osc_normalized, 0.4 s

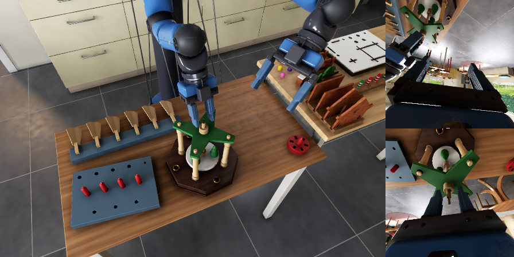R 449 -401 953, 33 -13 -94, 36 93 0, 38. L 592 -310 1075, -6 -69 -72, 100 -9 0, 94. Base. Camera 742 -764 1512, -41 45 -79, 74 67 -1

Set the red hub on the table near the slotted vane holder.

[-0.131, 0.365, 0.072, -0.015, -0.054, 0.201, 0.18, 0.000, 0.000, 0.000, 0.000, 0.000, 0.000, -1.00, 0.000, 0.000, 0.000]
